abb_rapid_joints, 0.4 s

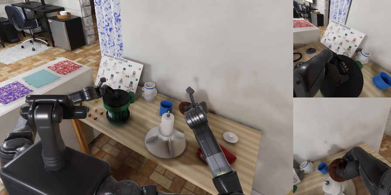R joints 83 73 -48 116 -120 69 -75, 563 -317 350, 55 56 -62, 71 -70 0, 11, tips 16 28 124, 16 64 125, 7 45 63, -10 43 56, -22 42 51. L joints 80 44 -66 102 31 -66 120, 671 165 221, 53 -56 -64, -73 -68 -1, 29, tips 14 -17 124, 13 -77 125, 6 -45 62, -10 -42 56, -22 -42 51. Torso joints 189. Base. Camera -158 -365 928, 74 28 -61, 37 -93 2
T_ROB_R: MoveAbsJ [83.0,72.6,-47.6,116.4,-120.5,69.3,-75.1], vmax, fine, tool0;
T_ROB_R: g_MoveTo 11.2;
T_ROB_R: Set_thumb [16.5,28.5,124.5];
T_ROB_R: Set_index [15.8,64.1,125.4];
T_ROB_R: Set_middle [6.7,45.1,62.9];
T_ROB_R: Set_ring [-9.7,42.7,56.0];
T_ROB_R: Set_little [-22.1,42.1,50.6];
T_ROB_L: MoveAbsJ [80.5,43.9,-66.2,101.6,31.5,-65.7,119.6], vmax, fine, tool0;
T_ROB_L: g_MoveTo 28.9;
T_ROB_L: Set_thumb [14.2,-17.2,124.3];
T_ROB_L: Set_index [13.4,-77.2,125.1];
T_ROB_L: Set_middle [6.3,-45.1,62.3];
T_ROB_L: Set_ring [-9.9,-42.2,55.8];
T_ROB_L: Set_little [-21.8,-42.0,50.5];
Set_torso [189.3];
Set_base [0.0,0.0,0.0];

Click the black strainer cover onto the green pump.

T_ROB_R: g_MoveTo 0.0;
T_ROB_R: Set_thumb [17.5,52.5,116.5];
T_ROB_R: Set_index [19.1,41.9,117.2];
T_ROB_R: Set_middle [6.6,45.2,62.9];
T_ROB_R: Set_ring [-10.2,42.6,56.6];
T_ROB_R: Set_little [-21.9,42.1,50.4];
T_ROB_L: MoveAbsJ [78.7,43.8,-66.4,101.4,29.7,-64.6,120.3], vmax, fine, tool0;
T_ROB_L: g_MoveTo 13.6;
T_ROB_L: Set_thumb [18.9,-58.8,109.4];
T_ROB_L: Set_index [21.1,-35.0,109.3];
T_ROB_L: Set_middle [6.3,-44.3,63.0];
T_ROB_L: Set_ring [-10.0,-42.4,55.7];
T_ROB_L: Set_little [-21.4,-42.1,50.4];
Set_base [0.1,0.1,0.0];
